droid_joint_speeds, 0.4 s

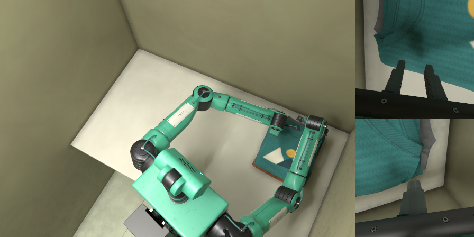R joints 51 7 -26 62 10 -92 -89, 804 -215 115, 32 -17 -93, 92 30 26, 0. L joints 80 7 -96 72 66 -78 -6, 688 -34 122, 27 7 -96, -93 -24 -28, 32. Torso joints 680. Base. Camera -40 -313 1792, 23 39 -89, 69 -71 -13

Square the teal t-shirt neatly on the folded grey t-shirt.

[-0.07, 0.02, 0.04, 0.11, -0.06, -0.10, -0.04, 1.00, 0.00, 0.00, 0.00, 0.00, 0.00, 0.00, 0.00, 0.71, 0.001, 0.000, 0.000, 0.000]
